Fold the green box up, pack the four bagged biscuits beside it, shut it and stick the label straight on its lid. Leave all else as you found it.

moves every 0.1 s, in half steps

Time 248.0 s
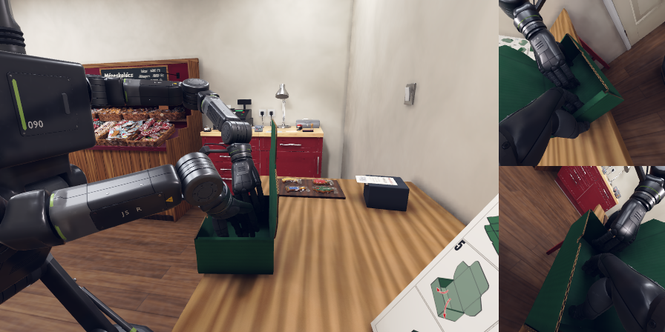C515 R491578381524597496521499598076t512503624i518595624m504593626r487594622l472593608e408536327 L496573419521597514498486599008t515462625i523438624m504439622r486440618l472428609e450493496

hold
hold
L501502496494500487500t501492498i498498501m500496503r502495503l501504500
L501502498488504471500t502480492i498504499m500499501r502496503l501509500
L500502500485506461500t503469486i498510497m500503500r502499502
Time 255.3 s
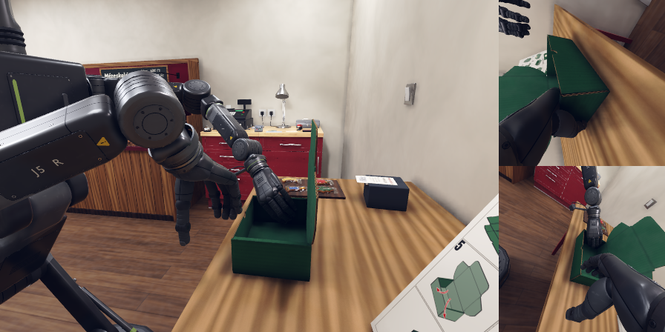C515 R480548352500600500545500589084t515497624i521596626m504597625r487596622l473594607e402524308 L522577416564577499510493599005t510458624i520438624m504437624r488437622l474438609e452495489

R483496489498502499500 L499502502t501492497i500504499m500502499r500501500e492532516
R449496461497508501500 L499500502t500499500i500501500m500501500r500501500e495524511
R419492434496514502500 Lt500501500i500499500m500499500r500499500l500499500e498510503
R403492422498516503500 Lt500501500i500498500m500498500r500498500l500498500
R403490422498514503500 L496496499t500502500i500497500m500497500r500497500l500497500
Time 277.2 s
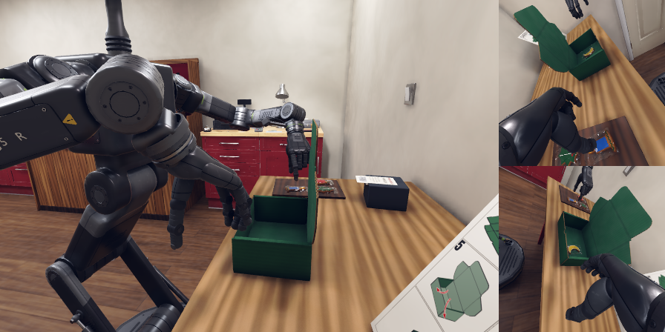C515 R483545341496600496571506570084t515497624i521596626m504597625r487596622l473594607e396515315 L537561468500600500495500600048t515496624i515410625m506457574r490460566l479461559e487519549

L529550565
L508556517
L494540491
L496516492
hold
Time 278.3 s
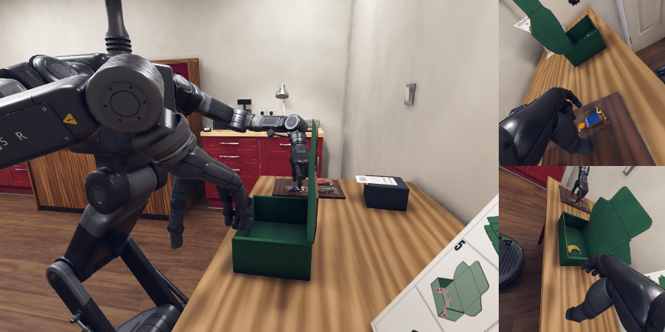C515 R483545341496600496571506570084t515497624i521596626m504597625r487596622l473594607e396515315 L541573475500600500494500600042t515493621i515415620m506457574r490460566l479461559e485522550

L506530502t500497493i500504492
L504526501t500495491i500504492
L500522500t500494491i500505492
L500518500t500494492i500504494
L499518502t501495495i501505497
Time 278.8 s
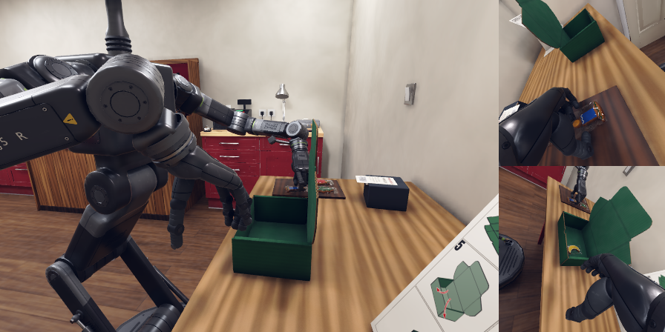C515 R483545341496600496571506570084t515497624i521596626m504597625r487596622l473594607e396515315 L542579475500600500495500600031t516485608i516422608m506457574r490460566l479461559e485525548

L499518502498498499500t501495498i501505499
Lt501496499
L499502502500500500500t500499500i500502500
Lt500496500i500504499m500500498r500499498l500500498
Lt500495499i501505498m500500497r500500497
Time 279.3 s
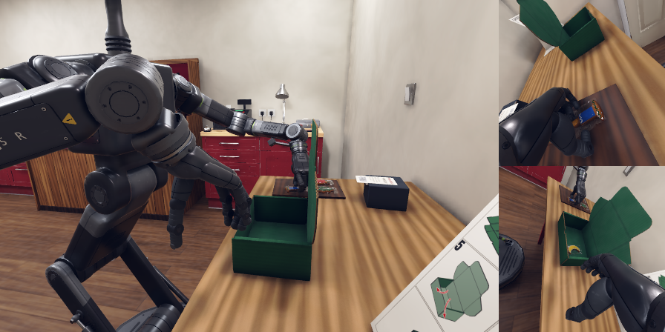C515 R482545341496600496571506570084t515497624i521596626m504597625r487596622l473594607e396515315 L542580475500600500494500600028t516483607i516423608m506457573r490460565l479461558e484525548

Lm500500497l501500497
Lm500500497r500500497
L497504501m500500497r500500497l501499497
hold
L498496499m500500497r500500497l500500498
L498484499m500500497l500500498
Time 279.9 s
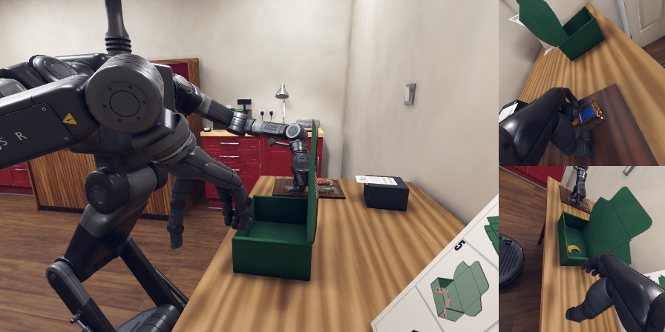C515 R482545341496600496571506570084t515497624i521596626m504597625r487596622l473594607e396515315 L542580475500600500494500600028t516482607i516423607m506457567r490460560l479460554e484525548

L498466499
L499452502t500496499m500500497r500499498l500499498
L499440502
L499434502
L500452500m500499499r499499499l500499499
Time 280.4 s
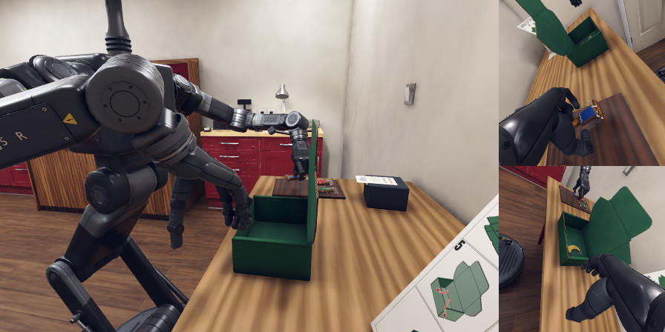C515 R483545341496600496571506570084t515497624i521596626m504597625r487596622l473594607e396515315 L542568475500600500494500600028t516483607i516423607m506457564r490459558l479459552e485522550

hold
hold
L499500502m500499499r500499499
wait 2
L468468462500502500500e506490499
L435440421500504500500e516488491
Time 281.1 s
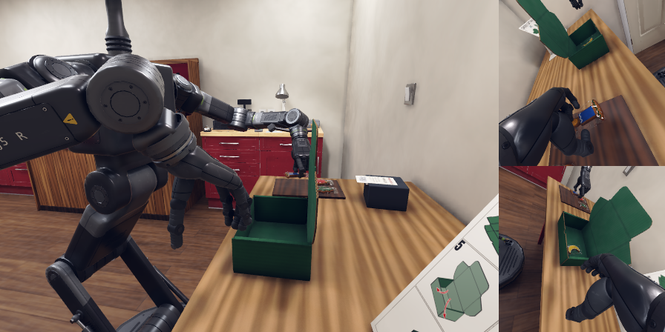C515 R483545341496600496571506570084t515497624i521596626m504597625r487596622l473594607e396515315 L540565473500600500494500600029t516483607i516423607m506455562r490458556l478459551e486520550

L420428392500506500500e527492474
L425438385500506500500
L441456372
L453478356499504502500
L461492345499506502500
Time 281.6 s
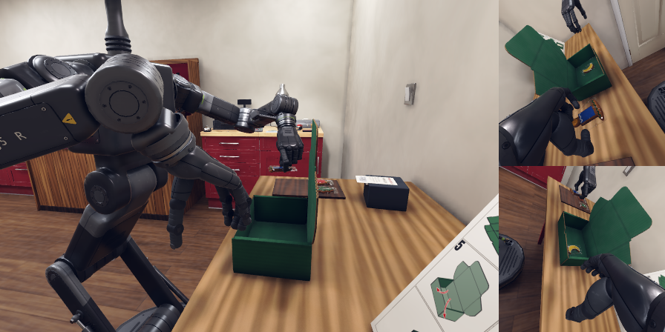C515 R482545341496600496571506570084t515497624i521596626m504597625r487596622l473594607e396515315 L525553447500600500498500600029t516483607i516423607m506455562r490458556l478459551e496522536

L466496341500506500500
L465494335498506499500
L465492335498506499500
L469512362
L479542405498502499500
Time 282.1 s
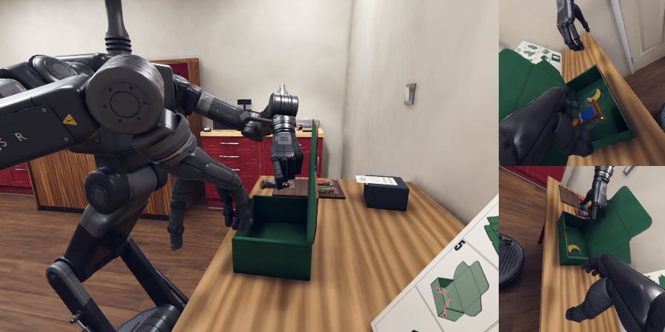C515 R483545341496600496571506570084t515497624i521596626m504597625r487596622l473594607e396515315 L516553403499600500504500600029t516483607i516423607m506455562r490458556l478459551e504525501

L488576456498502499500
L497600491
L500608507e477542509
L502602508
L501574506
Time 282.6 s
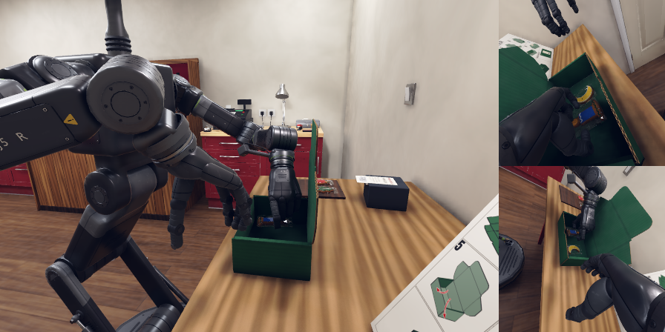C515 R483545341496600496571506570084t515497624i521596626m504597625r487596622l473594607e396515315 L515575398500600500505500600029t516483607i516423607m506455562r490458556l478459551e499534497

L499544502
L499518502
hold
hold
hold
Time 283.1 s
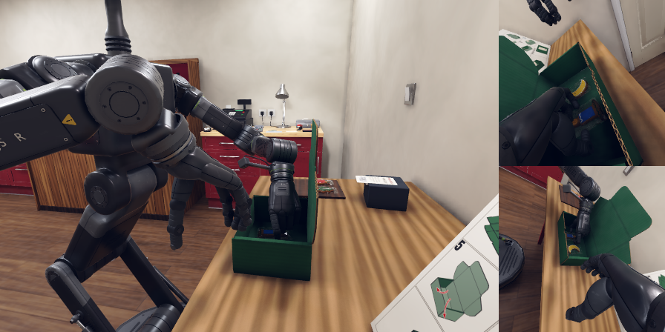C515 R483545341496600496571506570084t515497624i521596626m504597625r487596622l473594607e396515315 L515582398500600500505500600029t516483607i516423607m506455562r490458556l478459551e498536497

hold
hold
hold
L499496504
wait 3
L499494502t500497499i500504499r500499499
L499488502t500499500i500501500r500499500
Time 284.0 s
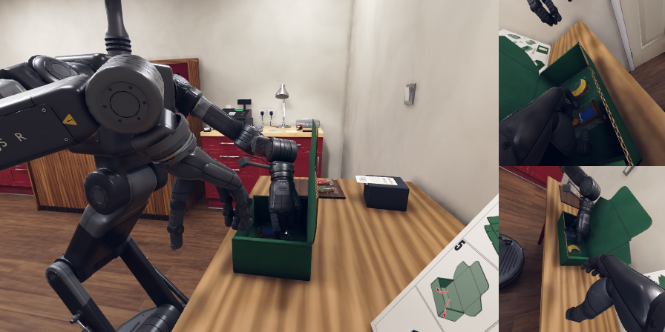C515 R483545341496600496571506570084t515497624i521596626m504597625r487596622l473594607e396515315 L515581398500600500505500600029t516483607i516423607m506455562r490458556l478459551e498536497

L499488502t500501500i500499500r500501500
L499488502i500499500r500501500
L498482503t500502501i500498502
L499462502t499503502i499497504
L497420498t499506506i499495508m500501502r500500502l500501501
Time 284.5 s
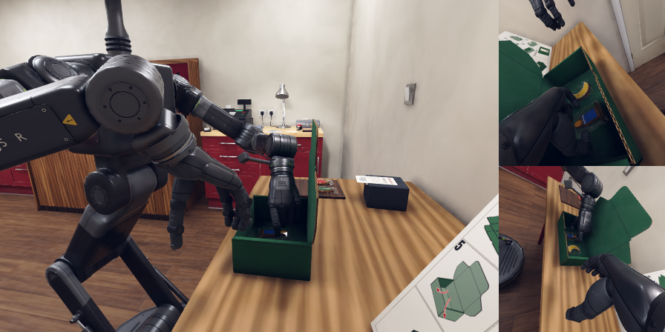C515 R483545341496600496571506570084t515497624i521596626m504597625r487596622l473594607e396515315 L515577398500600500505500600032t516485608i516420610m506455562r490458556l478459551e499535497

L496380495t499509512i499490515m500501507l500501503
L500372507t499513514i500491513m500502507r500501506l500501503
L504396534t500510510m500501507r500501504l501501506
L519446594500502500500t502505505i501496502m500500505
L529484649500506500500t501501501i500497500m500500504r500500502l500500503
